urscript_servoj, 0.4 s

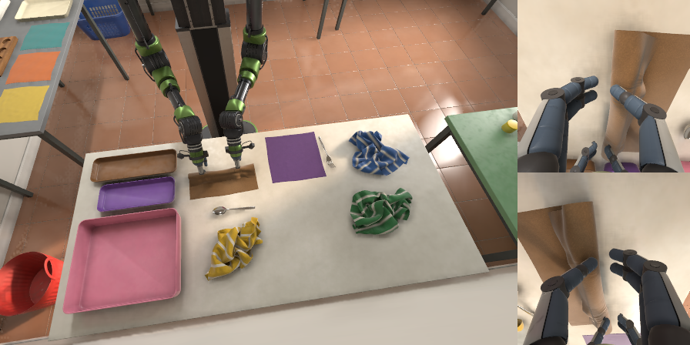R joints -22 -3 88 -19 -49 -150, 484 -86 40, 0 0 -100, -100 1 0, 17, tips 0 -18 146, 12 16 146, -12 16 146. L joints -24 -3 88 -20 -49 -148, 476 76 41, 0 -1 -100, 100 0 0, 17, tips 0 18 146, 12 -16 147, -12 -16 147. Torso joints 765. Base. Camera 1044 117 1057, -44 5 -90, 13 99 -1
servoj([-0.3856, -0.0476, 1.5323, -0.3300, -0.8477, -2.6106]) # right
rq_move(221) # right
set_thumb([0.000, -0.018, 0.146]) # right
set_index([0.012, 0.016, 0.146]) # right
set_middle([-0.012, 0.016, 0.146]) # right
servoj([-0.4147, -0.0553, 1.5417, -0.3420, -0.8607, -2.5833]) # left
rq_move(220) # left
set_thumb([0.000, 0.018, 0.146]) # left
set_index([0.012, -0.016, 0.147]) # left
set_middle([-0.012, -0.016, 0.147]) # left
set_torso([0.765])
set_base([0.000, 0.000, 0.0000])

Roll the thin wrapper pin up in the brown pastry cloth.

servoj([-0.3738, -0.0152, 1.4908, -0.3245, -0.8352, -2.6211]) # right
rq_move(219) # right
servoj([-0.4003, -0.0236, 1.5026, -0.3337, -0.8487, -2.5974]) # left
rq_move(222) # left
set_thumb([0.000, 0.017, 0.146]) # left
set_base([0.000, 0.000, -0.0002])
